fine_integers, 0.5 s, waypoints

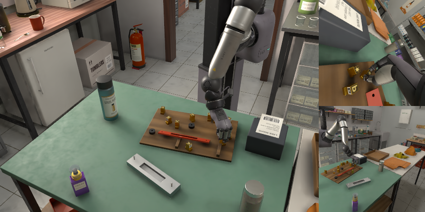R 297 -474 39, 0 0 -100, 93 -36 0, 5, tips 12 27 105, 13 52 106, 6 36 62, -8 34 56. Base. Camera 752 -1101 749, -64 49 -59, 63 77 -5
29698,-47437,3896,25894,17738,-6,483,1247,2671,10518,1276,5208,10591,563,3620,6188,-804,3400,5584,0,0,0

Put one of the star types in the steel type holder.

29635,-47521,6115,25864,17835,-23,0,1350,3534,10213,1388,4379,10325,567,3633,5722,-802,3405,5138,-7,38,0
